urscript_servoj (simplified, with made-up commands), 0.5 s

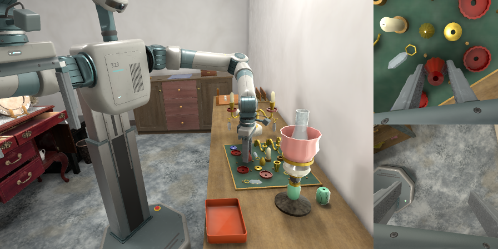R joints 105 76 -75 112 -75 116 -140, 454 -479 441, 0 0 -100, 0 -100 0, 128. L joints 78 45 -106 104 75 -69 70, 562 262 39, 0 0 -100, 13 -99 0, 42. Torso joints 789. Base. Camera 928 -608 594, -59 72 -37, 79 60 -9
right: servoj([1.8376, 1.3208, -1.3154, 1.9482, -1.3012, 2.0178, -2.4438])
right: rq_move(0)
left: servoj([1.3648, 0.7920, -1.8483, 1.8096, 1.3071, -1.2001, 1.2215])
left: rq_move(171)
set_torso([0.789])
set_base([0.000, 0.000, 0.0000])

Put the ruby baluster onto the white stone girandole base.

right: servoj([1.8366, 1.3217, -1.3159, 1.9488, -1.3020, 2.0164, -2.4445])
left: servoj([1.5151, 1.0350, -1.8260, 1.9963, 1.4100, -1.3079, 1.1192])
left: rq_move(191)
set_base([0.000, 0.000, -0.0005])
